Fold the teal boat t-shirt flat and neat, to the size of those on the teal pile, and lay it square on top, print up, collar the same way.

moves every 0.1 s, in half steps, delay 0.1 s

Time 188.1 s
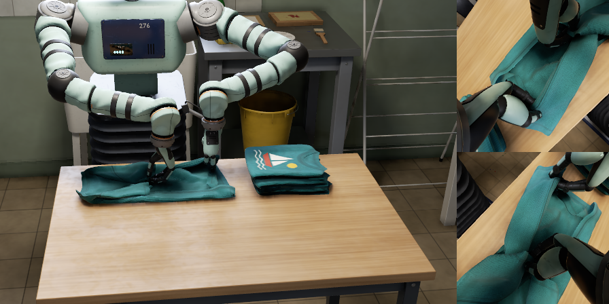C526 R453719657433574503574567497000t513537602i517548604m503547604e395659673 L492715678493582557489442581000t513464603i518454605m503455604e551649716

R498496503
hold
hold
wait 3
R495488501499506497500 L498496503497500501500
R490478501500514493500 L500494504496500500500
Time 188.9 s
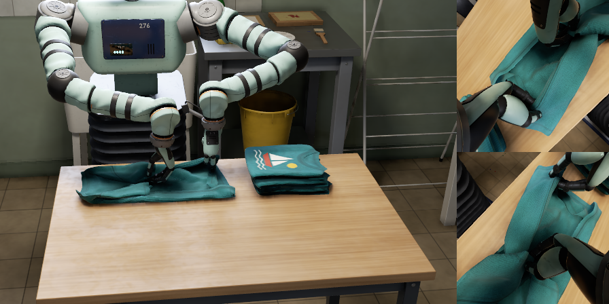C526 R452719657433574503574567497000t513537602i518548604m503547603e395659673 L492715678493582557489442581000t513464603i518454605m503455604e551649716

R487476502499518490500 L500492504494500499500
R487476502498518492500 L497492505
R486476503498518492500 L500492504496500500500
R486476503498518492500 L501494503496500500500
R488478505498518492500 L500494504497500498500
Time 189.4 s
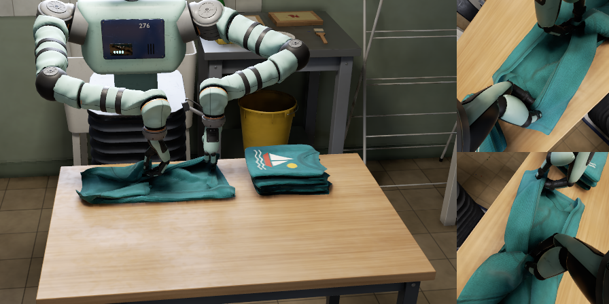C526 R450713657440579511578561484000t513537602i518548604m503547603e387656670 L492714679493584554489446583000t513464603i518454605m503455604e553648718

R486478503499518490500 L500492504495500497500
R485476502499518490500 L500492504494500499500
R485476505498520492500 L500492504496500500500
R485478505498520492500 L501492505496500500500
R485478505498518492500 L501494505496500500500
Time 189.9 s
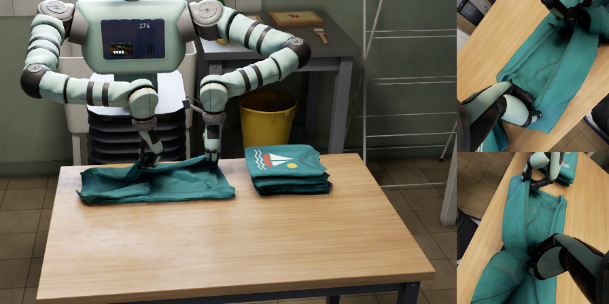C526 R447708658450585519579553468000t513538602i518548604m503547603e378654668 L493713679494586550489450586000t513464603i518454605m503455604e554648719

R484478507498520492500 L501494505496500500500
R483478506495520492500 L501492505496500500500
R482478508495520492500 L500492504496500500500
R482478510495522492500 L501494503496500500500
R482478510493522491500 L502494504496500500500
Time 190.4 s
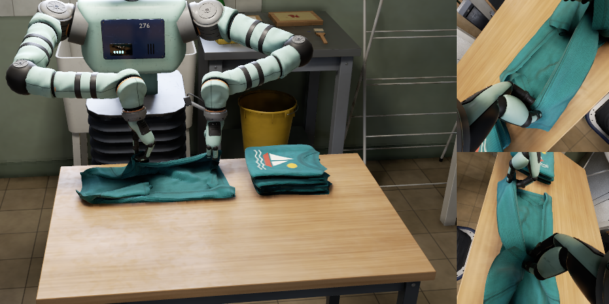C526 R443702660462589525575545452000t513538602i518548604m503547603e369651668 L493712680494589546489454588000t513464603i518453605m503455604e555647721

R484478511493520491500 L502492504495500497500
R484478511492520493500 L501492505495500497500
R481478512492522493500 L501492505496500500500
R480478514492524493500 L502492504496500500500
R480478514492522493500 L504492505494500499500
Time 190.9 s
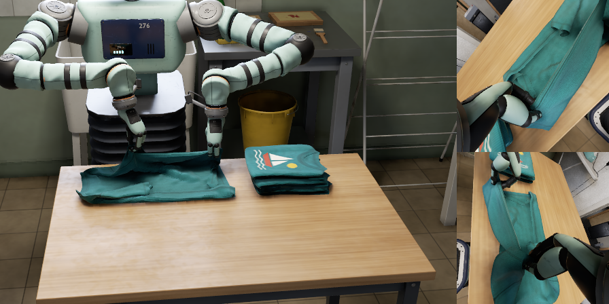C526 R439697662474593525566536434000t513538602i518547604m503547603e360647668 L494711681495591542488458590000t513464603i518453605m503455604e556646723

R480478514492522493500 L504492505494500499500
R481480517492524493500e479490504 L502492504496500500500
R481480517490524494500m500498499e482490503 L501492505496500500500
R479478516490524494500 L503494507496500500500
R478480517490524494500 L504494505494500499500
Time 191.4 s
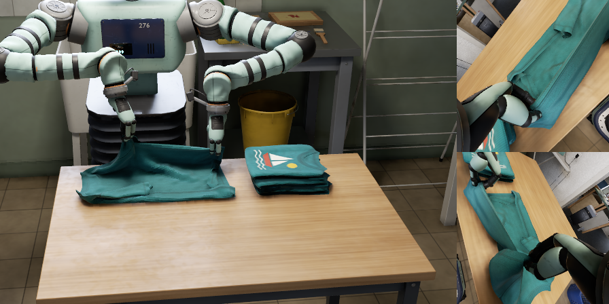C526 R435692666486597521551525418000t513538602i518547604m503547604e354643669 L496710681495593537488463592000t513464603i518453605m503455604e558645725

R481480517491524495500 L502492504
R487486511495514497500 L502494504498500499500
L502496501498500499500
hold
hold
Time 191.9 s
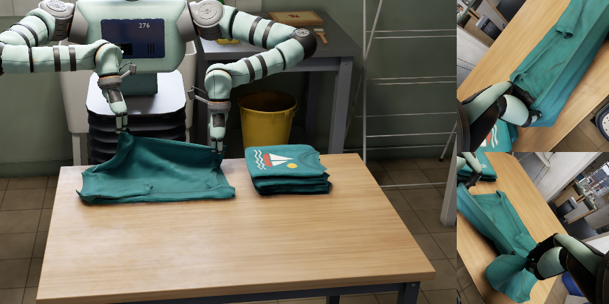C526 R431689669493598516538517409000t513538602i518547604m503547603e351639669 L497709682496594534488466593000t513464603i518453605m503455604e558644727

hold
hold
R504488498490502497500 L499488497493506500500
R510480492481504493500 L501478491486510501500
R511480490477504491500 L500474488483512501500
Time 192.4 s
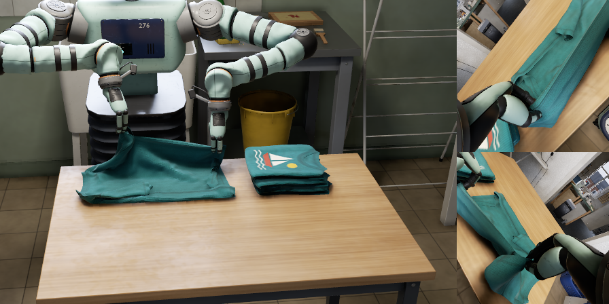C526 R432687668495599511537512408000t513538602i518547604m503547603e352638669 L497707681497595531490469595000t513464603i518453605m503455604e559643728

R511480490477502491500 L500474488484514500500
R509480489476502493500 L500474488484512500500
R509480489475504492500 L500474488483512501500
R510480492476504490500 L500476488483512501500
R510480492477502491500 L500474488486512501500
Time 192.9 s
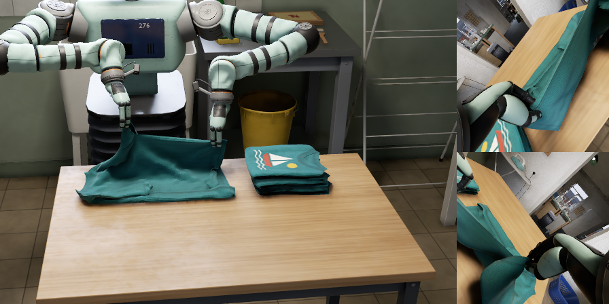C526 R436683663503599489535488407000t513538602i518547604m503547603e354637668 L497701676499599515502485599000t513464603i518453605m503455604e561641732

R511480490477502491500 L502474489486514501500
R509482489477504491500 L501476487483514501500
R509482489476504493500 L500476488483512501500
R511480490476504493500 L500474488484512500500
R511480490476502490500 L500474488484512500500
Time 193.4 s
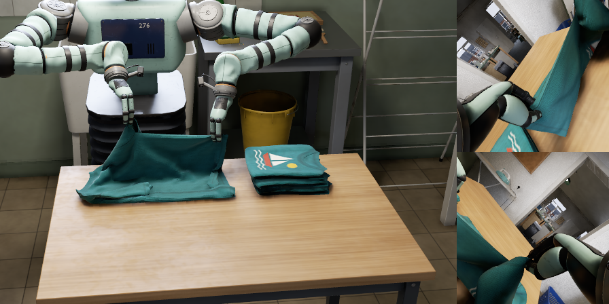C526 R439678659510594467530466411000t513538602i518547604m503546603e358639667 L498695672499600500515500599000t513464603i518453605m503455604e562638736

R510484492477502491500 L502478489486512501500
R505490496487502495500 L499484495490508501500
R500494500
L499498502
hold
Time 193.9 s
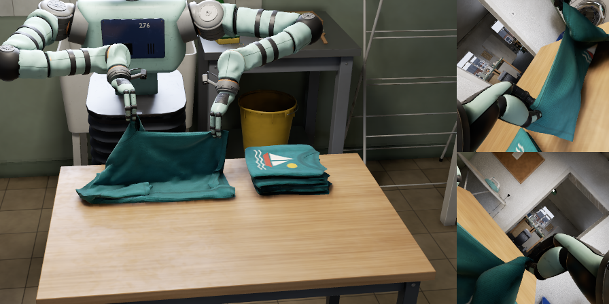C526 R441675657514588456527453416000t513538602i518547604m503546603e360641667 L498691670498600491522509597000t513464603i518453605m503455604e563635740

hold
hold
hold
hold
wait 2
R502512489508500502500 L498506492503500499500
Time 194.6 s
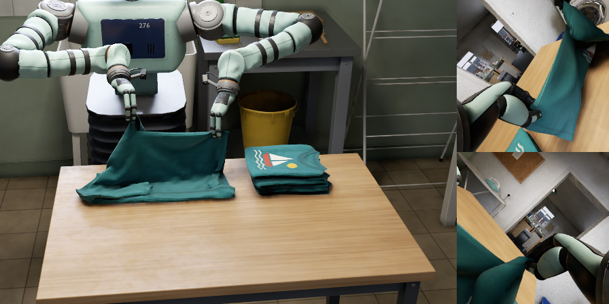C526 R441675657514589456527453416000t513538602i518547604m503546603e360641667 L498691670498600492522509597000t513464603i518453605m503455604e563635740

R504526477518502506500 L499514483508500498500
R505532473522502506500 L501518479508500498500
R506534474522502506500 L502518480508500498500
R505534475522502506500 L500518484508500498500
R506534478520502505500 L500518484508500498500
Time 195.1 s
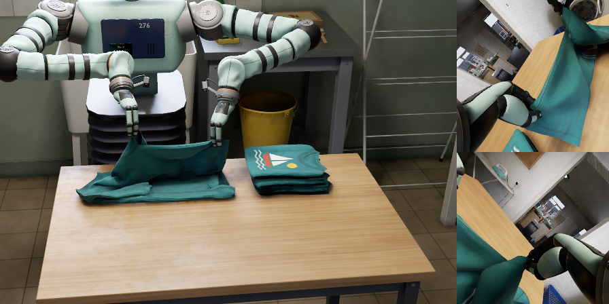C526 R443684651508596472527471408000t513538602i518547604m503546603e360642667 L499697665500600499522501598000t513464603i518453605m503455604e562639735

R505536480520502505500 L499518486508500498500
R503538479522502506500 L499520486508498498500
R505538480520502505500 L501522487507500497500
R505540480520502505500 L500522488507500497500
R504542481522504506500 L499522490508500498500
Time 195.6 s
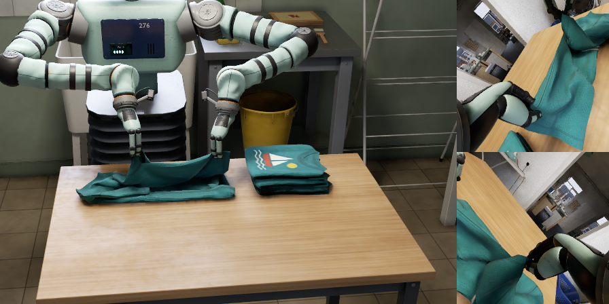C526 R445696645502600492527492404000t513538602i518547604m503546603e363645667 L500703661502600507522493597000t513464603i518453605m503455604e559643729

R506542482520504505500e521512501 L499522490508500498500
R506544482520504505500 L500524488505500499500
R505546484521504503500 L500524488505500499500
R504548486521504503500 L498526492507500497500
R503546488519502504500 L499524495507500497500
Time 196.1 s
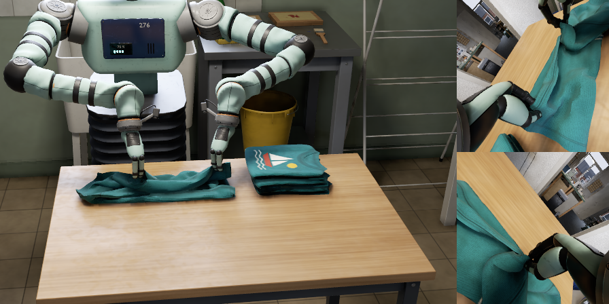C526 R447709640497599513523514404000t513538602i518547604m503546603e368649667 L500711657503599515522485597000t513464603i518453605m503455604e557648725

R500526493511502502500 L498512496
R498504499
hold
L498496503
hold
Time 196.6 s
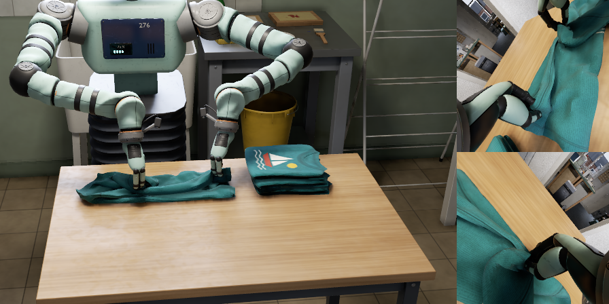C526 R447714639496598520521521405000t513538602i518547604m503546603e371653668 L500714657504599517521483596000t513464603i518453605m503455604e555650723

Rt501506498i500494498m500498500
R498498499t501505498i500495498m500499500
R499496497t501504499i500495499
R499494497t501500500i499498499m500501500
R498494496t500494502i499502501m500504501
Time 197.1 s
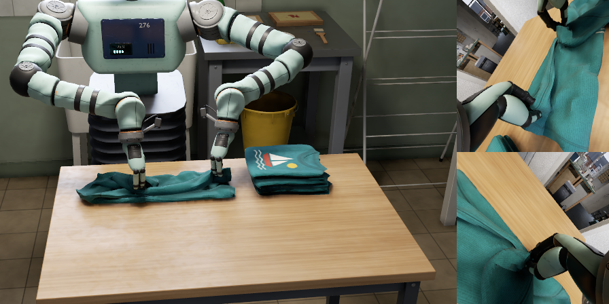C526 R447714638496598520521521405000t513537602i518547604m503546604e372653668 L500714656504599517521483596000t513464603i518453605m503455604e555650723

R498494496t500487503i500508501m500509502
R498492499t500490502i500505501m500505501
R498490499t500488501i500509500m500508500
R498486499t500497500i500502500m500501500
R498482499500502500500t500493500i500506500m500506500
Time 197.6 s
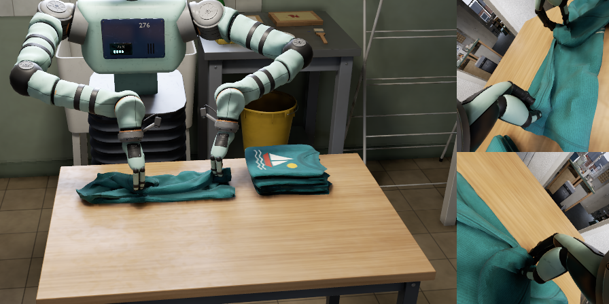C526 R447713637496598520521521404018t513525604i517555605m503555605e372652668 L500714656504599517521483596000t513464603i518453605m503455604e555650723

R497478501t500498500i500502500m500502500
R499478502500504500500t500492500i500507500m500507500
R499478502500506500500t500498500i500502500m500502500
R499476506500508500500t500493500i500506500m500506500
R500474512498510499500t500498500i500502500m500502500
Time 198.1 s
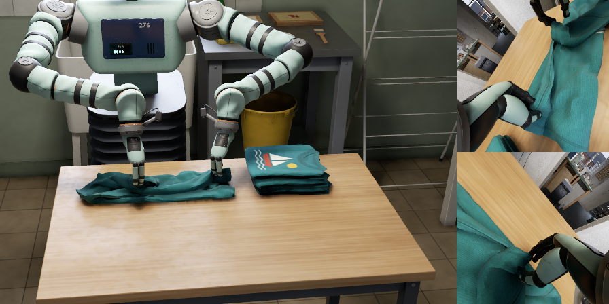C526 R447708637496598521517521404029t513519604i518560605m503560605e372649667 L500714657504599517521483596000t513464603i518453605m503455604e555650723

R501472517497514501500t500493500i500506500m500506500
R503472523497518501500t500498500i500502500m500502500
R504478525496518500500t500495500i500504500m500504500
R502484527496518500500i500503500
R504490525497518501500
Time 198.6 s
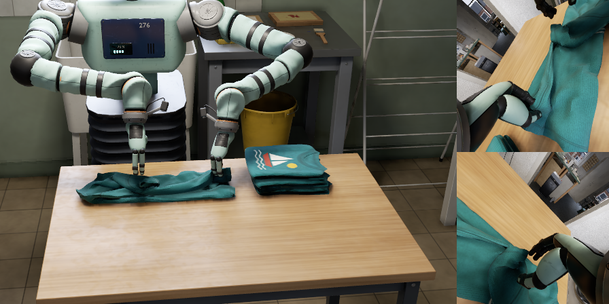C526 R449702642499598518502518402040t512513604i518566605m503566605e374644666 L500714657504599517521483596000t513464603i518453605m503455604e555650723

R504496525497518501500
R504498525497518501500
R505498526497518501500
R505500526497518501500
R505500524497516501500
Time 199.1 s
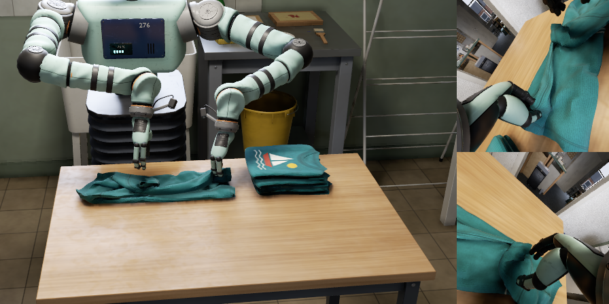C526 R451702649502599515485515402044t512511604i518568605m503567605e378641666 L500714656504599517521483596000t513464603i518453605m503455604e555650723

R502500515500510500500
hold
R496496502500500500500
hold
R499496502498498499500t500502500i500499500
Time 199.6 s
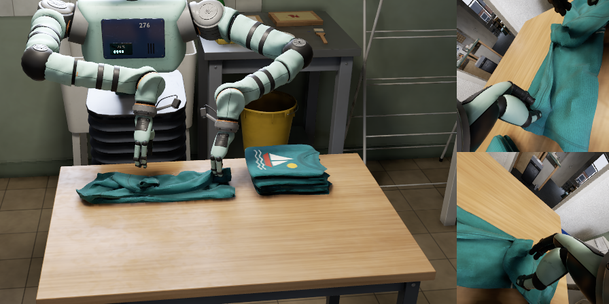C526 R451702651503599514479514403044t512511604i518568605m503567605e381640666 L500714656504599517521483596000t513464603i518453605m503455604e555650723

R499498502491488499500t500501500m500499500
R498498503484478500500t500502500i500498500m500498500
R496498502481474500500t501505500i500497500
R497500501481474500500t500502500i500498500m500498500
R497502501482474499500t500504500i500498500
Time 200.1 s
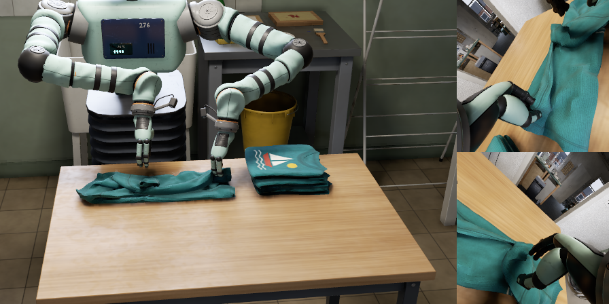C526 R451702651501600502495502400039t513514604i518565605m503566605e379641666 L500714657504599517521483596000t513464603i518453605m503455604e555650723

R497504501482476499500t500508499i500495499m501497499
R497504501485478498500t500501500i500499500m500499500
R496504500485478498500t500506499i500496499m500497499
R496506500485478498500t500497501i500500501m500499501
R497506501485480498500t500499500i500499500m500498500
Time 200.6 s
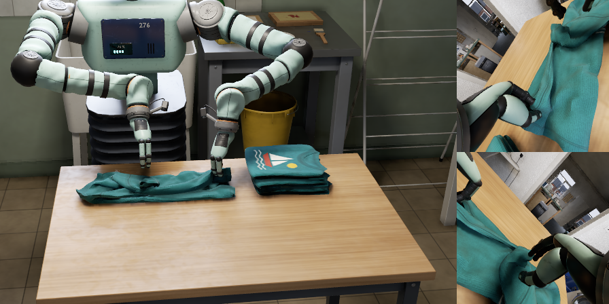C526 R451704650504599487518487403030t513520604i518562605m503563605e374645666 L500714656504599517521483596000t513464603i518453605m503455604e555650723

R497506498488480497500t500501500m500500501
R497508498488480497500t501507499i500496500m500498500
R497508498488482497500t500501500i500499500m500499500
R497508498489484496500t500505499i500496499m500497499
R498510499490484497500t499497501i501500500m500498500e488502500
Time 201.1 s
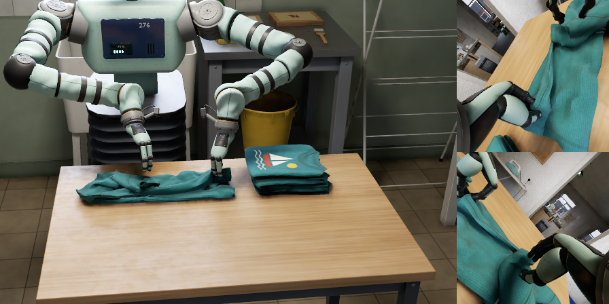C526 R451707649509597476535474410026t513522604i518559605m503561605e369647667 L500714657504599517521483596000t513464603i518453605m503455604e555650723

R499512497490484497500i500501500m500501500e490502501
R500516496491486495500t500497501i500501501m500499501e489510503
R500520496491488495500i500501500m500500501e491512504
R501520494491488495500i500499500m500498500
R503518495493488496500
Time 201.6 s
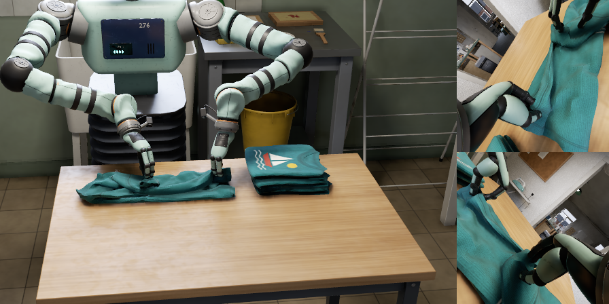C526 R452712647516594469546465418027t513520605i518560605m503560606e366649668 L500714656504599517521483596000t513464603i518453605m503455604e555650723

R501512498
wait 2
Rt500502500i500498500m500498500
Rt500507499i500497500
Rt501513497i500494499m500496499
Rt501517495i500491497m500495498
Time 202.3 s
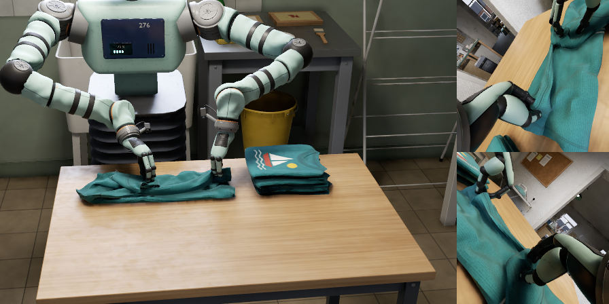C526 R452714646519593468549463421023t513521605i518557605m503557605e365651668 L500714657504599517521483596000t513464603i518453605m503455604e555650723

Rt500499500i500499500m500498500
Rt499496502
Rt500498501i500500501m500499500
Rt500497501i500499501m500498500
Rt500503500i500498500
Rt500498501i500500501
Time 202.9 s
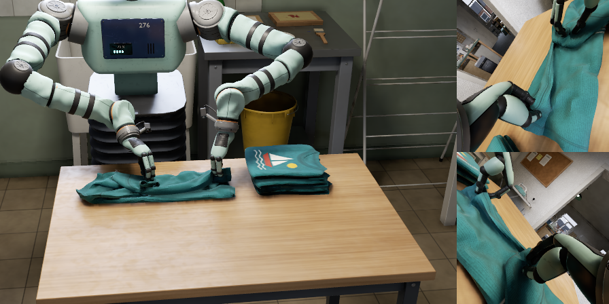C526 R452714646519593468549463421012t513528604i518552605m503553605e365651668 L500714657504599517521483596000t513464603i518453605m503455604e555650723

Rt500502500i500499500
Rt500507498i500495498m500498499
Rt500499500i500499500m500501500
Rt500504499i500496499m500499500
Rt501508497i499494498m500497499
Rt501513496i499491497m500495499
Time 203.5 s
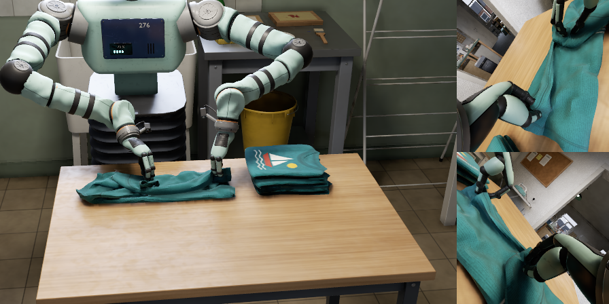C526 R452714646519593468549463421007t513531603i518549605m503552605e365651668 L500714657504599517521483596000t513464603i518453605m503455604e555650723

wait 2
Rt501507497i500494498m500498499
hold
Ri500493498m500498500
Rt500493503i500502501m500502502
Rt500496503i500499501m500499502
Rt500497503m500498502
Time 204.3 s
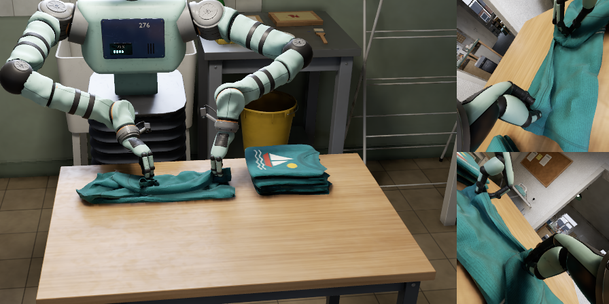C526 R452714646519593468549463421000t513538602i518546604m503547604e365651668 L500714657504599517521483596000t513464603i518453605m503455604e555650723

Rt500501502i500497501m500496501
Rt500503501i500496500m500495500
Rt500505500i500495500m500494500
Rt500506499i500494498m500494499
hold
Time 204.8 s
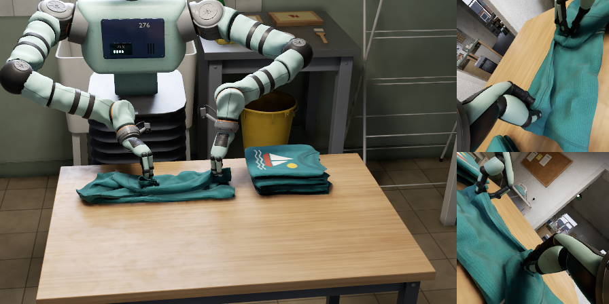C526 R452714646519593468549463421000t512535605i518544606m503543606e365651668 L500714657504599517521483596000t513464603i518453605m503455604e555650723

Rt501510497i499494498
Rt502516494i499491496m501495497
Rt503521492i498487495m501493497
Rm501493496
hold
Rt503519492i497487494m501493496
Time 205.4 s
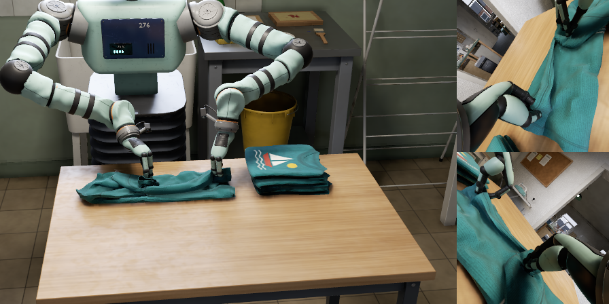C526 R452714646519593468549463421000t512539605i519541605m503539606e365651668 L500714657504599517521483596000t513464603i518453605m503455604e555650723

hold
hold
hold
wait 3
R497490501
R495482501500502500500
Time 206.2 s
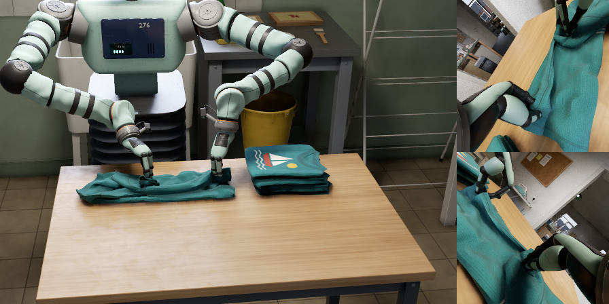C526 R452714646519593468549463421000t512539605i519542605m504539605e365651668 L500714657504599517521483596000t513464603i518453605m503455604e555650723

R493478500
R493476500500502500500
R491476499500504500500
R490476501500504500500
R490476501500504500500t501501500i499500500m499501500
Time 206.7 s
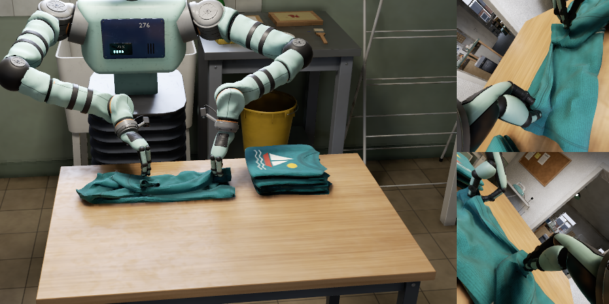C526 R451709646518593468547463420000t512539605i519542605m504539605e363649668 L500714657504599517521483596000t513464603i518453605m503455604e555650723

R487474499498506499500t501498500m499503500e497484498
R485472498498508499500
R485474498500508500500
R484472500500508500500t500501499i500497499
R479472499500508500500t501502499m500499500
